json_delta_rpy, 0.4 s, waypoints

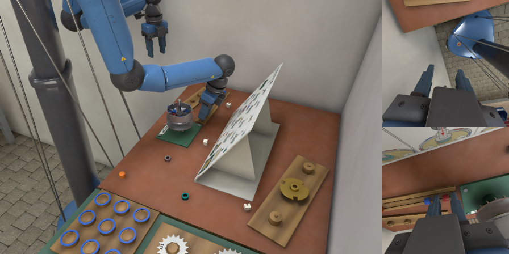R 397 -84 33, -22 17 -96, -63 -77 0, 24. L 251 180 175, 1 0 -100, -86 -50 -1, 49. Base. Camera 170 -992 704, 15 77 -62, 98 -18 1

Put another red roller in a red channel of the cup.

{"right": {"position": {"x": -0.6, "y": 0.2, "z": -2.7}, "rotation": {"roll": 0.0, "pitch": -0.1, "yaw": 0.0}, "grip": 0.23}, "left": {"position": {"x": 0.0, "y": -0.1, "z": 0.0}}, "base": {"forward": 0.2, "left": 0.0, "turn_left": 0.0}}
